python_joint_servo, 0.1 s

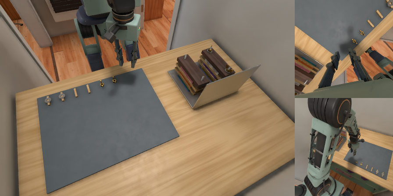R joints 17 24 14 125 -10 32 38, 417 -30 142, 0 1 -100, -56 -83 -1, 36. Torso joints 411. Base. Camera 862 -169 605, -47 26 -84, 41 91 5
arm.servo_j([0.289, 0.421, 0.239, 2.179, -0.174, 0.557, 0.669])
arm.gripper.move(0.036)
torso.move(0.411)
base.move(0.000, 0.000, 0.000)

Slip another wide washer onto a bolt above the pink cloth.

arm.servo_j([0.418, 0.449, 0.238, 2.171, -0.206, 0.540, 0.461])
